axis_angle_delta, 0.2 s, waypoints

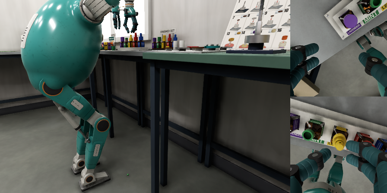R 399 1 996, 0 0 -100, 32 -95 0, 22, tips 0 -20 146, 12 19 147, -12 19 147. L 380 170 1037, 0 0 -100, -64 -77 0, 60, tips 0 40 146, 12 -37 147, -12 -38 147. Base. Camera -270 -1100 883, 56 78 -28, 81 -58 -2

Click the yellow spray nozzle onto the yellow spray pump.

right position: 0.0 0.1 -0.7; rotation: 0.00 0.00 1.00 9.5; gripper: 3.3; thumb: 0.0 -0.6 0.0; index: 0.0 0.6 0.0; middle: 0.0 0.5 0.0
left position: 0.0 0.0 0.0; gripper: 6.0; thumb: 0.0 0.0 0.0; index: 0.0 0.0 0.0; middle: 0.0 0.0 0.0
